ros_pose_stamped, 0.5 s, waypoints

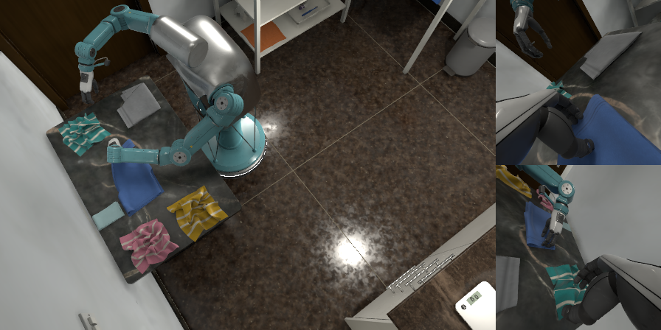R 531 -296 902, 9 0 -100, 76 64 7, 44, tips 15 17 124, 21 76 125, 4 77 125. L 573 -36 771, 0 -2 -100, 1 100 -2, 40, tips 15 -19 124, 21 -75 126, 4 -75 125. Base. Camera 464 939 2409, -19 -31 -93, -81 59 -3
right_pose: {position: {x: 0.5312, y: -0.2959, z: 0.9022}, orientation: {x: 0.421, y: 0.906, z: 0.020, w: 0.042}}
right_gripper: {position: 0.0443}
right_thumb: {thumb_x: 0.0151, thumb_y: 0.0173, thumb_z: 0.1241}
right_index: {index_x: 0.0210, index_y: 0.0765, index_z: 0.1251}
right_middle: {middle_x: 0.0042, middle_y: 0.0768, middle_z: 0.1253}
left_pose: {position: {x: 0.5727, y: -0.0362, z: 0.7714}, orientation: {x: -0.003, y: -1.000, z: 0.011, w: 0.001}}
left_gripper: {position: 0.0404}
left_thumb: {thumb_x: 0.0147, thumb_y: -0.0192, thumb_z: 0.1242}
left_index: {index_x: 0.0209, index_y: -0.0745, index_z: 0.1256}
left_middle: {middle_x: 0.0041, middle_y: -0.0746, middle_z: 0.1254}
base: {forward: 0.0000, left: 0.0000, turn_left: 0.000}

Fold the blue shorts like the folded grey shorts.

right_thumb: {thumb_x: 0.0153, thumb_y: 0.0176, thumb_z: 0.1241}
right_index: {index_x: 0.0209, index_y: 0.0759, index_z: 0.1251}
right_middle: {middle_x: 0.0042, middle_y: 0.0764, middle_z: 0.1252}
left_pose: {position: {x: 0.5729, y: -0.0366, z: 0.7633}, orientation: {x: -0.003, y: -1.000, z: 0.011, w: 0.001}}
left_thumb: {thumb_x: 0.0149, thumb_y: -0.0197, thumb_z: 0.1250}
left_index: {index_x: 0.0208, index_y: -0.0738, index_z: 0.1258}
base: {forward: -0.0001, left: 0.0002, turn_left: 0.000}
